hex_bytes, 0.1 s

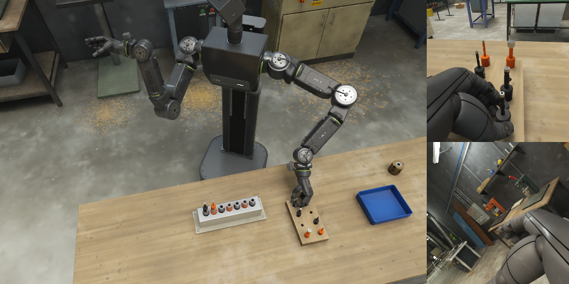R -504 690 1021, -87 -1 -49, -49 -5 87, 81, tips 13 -10 103, 18 89 104, 3 90 105, -11 90 102, -24 88 86. L 301 1161 572, -48 79 -39, -63 0 78, 13, tips 13 -25 104, 20 -50 106, 5 -51 105, -8 -34 54, -18 -33 48. Base. Camera 1209, -3 79 61, 100 4 0

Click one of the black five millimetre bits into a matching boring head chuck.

80080080080080080000080080080080080080080080080080080080080080080084C7FE7A4800800800FFF8008008008008008008008008008008008008078007EF800800800
